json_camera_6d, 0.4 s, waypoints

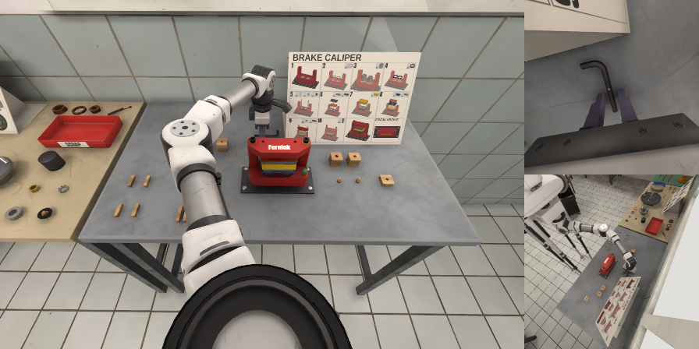R 0 -150 871, 0 62 79, -1 79 -62, 24. Base. Head -3 52. Camera 604, 0 -62 -79
{"arm": {"position": [0.000, -0.150, 0.871], "rotation": [1.000, 0.008, -0.001, -0.007, 0.787, -0.617], "gripper": 0.024}, "base": [0.000, 0.000, 0.000], "head": [-0.051, 0.906]}

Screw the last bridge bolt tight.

{"arm": {"position": [0.000, -0.148, 0.873], "rotation": [1.000, 0.008, 0.000, -0.007, 0.787, -0.617], "gripper": 0.000}, "base": [0.000, 0.000, 0.000], "head": [-0.051, 0.906]}
